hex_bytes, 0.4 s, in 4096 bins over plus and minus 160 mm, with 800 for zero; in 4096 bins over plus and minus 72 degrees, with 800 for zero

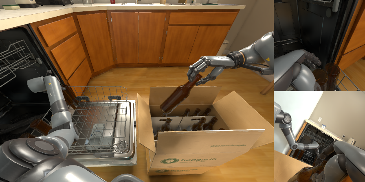R 241 256 353, -54 84 -9, -84 -52 16, 20, tips 16 27 123, 25 64 124, 6 64 124, -13 42 57. L -586 508 595, 25 77 58, 96 -14 -23, 82, tips 17 2 123, 28 -96 125, 6 -97 125, -13 -40 66. Base. Head 24 42. Camera 994, 0 67 74, 100 0 0

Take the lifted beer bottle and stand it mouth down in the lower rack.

786C947D75B88A287EF138008008008008008008008008008008008009D8C105B267898A8C11FB800800800800800800800800800800800800800800800800800
